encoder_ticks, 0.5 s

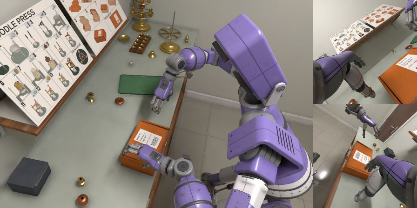R joints 82 63 -54 122 87 -69 -21, 430 -165 155, 2 -8 -100, 32 95 -7, 83, tips 15 -2 124, 21 96 125, 4 96 125, -13 96 121. L joints 56 70 -62 141 -22 -52 82, 465 156 149, 60 -14 -79, -75 25 -62, 83, tips 15 3 125, 21 -95 126, 4 -96 126, -12 -96 122. Torso joints 409. Base. Camera 321 701 1000, 12 -71 -69, -97 -24 8
2980,2765,1435,3431,3041,1263,1810,83,15,-2,124,21,96,125,4,96,125,-13,96,121,2683,2847,1338,3651,1798,1459,2984,83,15,3,125,21,-95,126,4,-96,126,-12,-96,122,409,0,0,2048

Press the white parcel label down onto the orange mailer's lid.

2982,2762,1435,3429,3040,1261,1812,83,15,-2,124,21,96,125,4,96,125,-13,97,121,2691,2916,1359,3623,1816,1557,3023,83,15,3,125,21,-95,126,4,-96,126,-12,-96,122,409,0,0,2048
